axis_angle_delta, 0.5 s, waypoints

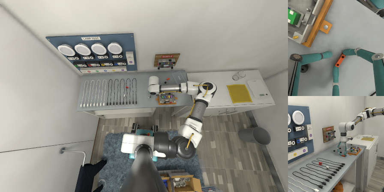R 501 -29 15, 0 0 -100, -15 99 0, 35, tips 0 -17 200, 23 13 200, -25 14 200. Base. Camera 108 7 1041, 34 4 -94, 10 -99 0

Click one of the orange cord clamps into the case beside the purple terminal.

position: 0.0 0.0 0.0; gripper: 2.8; thumb: 0.0 1.0 0.0; index: -0.1 0.0 0.0; middle: 0.0 0.0 0.0
